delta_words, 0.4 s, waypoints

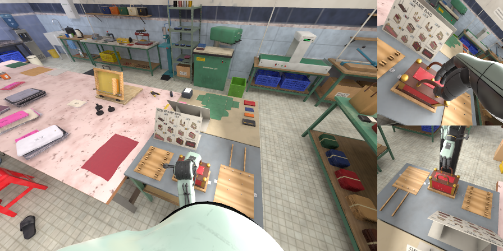R 8 709 344, 0 100 0, 35 0 94, 17, tips 19 37 148, 31 72 150, 8 73 150, -13 50 69. Base. Head 23 46. Camera 940, 0 72 70, 100 0 0

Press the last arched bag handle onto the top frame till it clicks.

R tipnear 1 tipright 1 close 1t500502500i499500500m500499500r500498510 B500500500 E497500
